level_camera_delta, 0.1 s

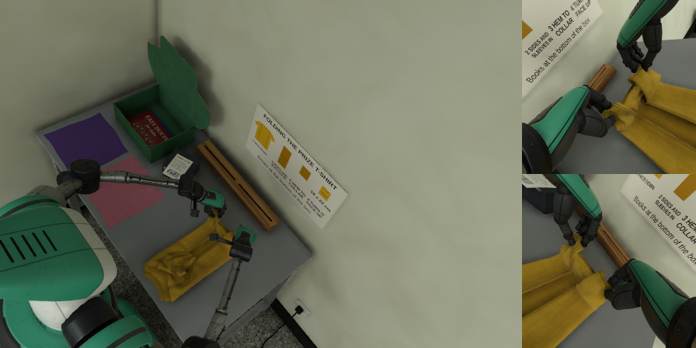R 194 1453 643, -6 100 7, 34 -5 94, 0, tips 13 47 121, 17 60 126, 3 53 124, -13 49 122, -28 51 110. L 102 1450 746, 6 100 -7, -98 5 -20, 1, tips 18 -45 121, 22 -61 126, 4 -59 125, -13 -54 122, -27 -55 110. Base. Camera 1534, 16 82 54, 98 -19 0

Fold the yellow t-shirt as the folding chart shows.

R485482484502501498500t505523487i502477491m501493497r500500500l500500500 L482482486501500498499t501477488i498521492m500510496r500501500l500499500 B500500500
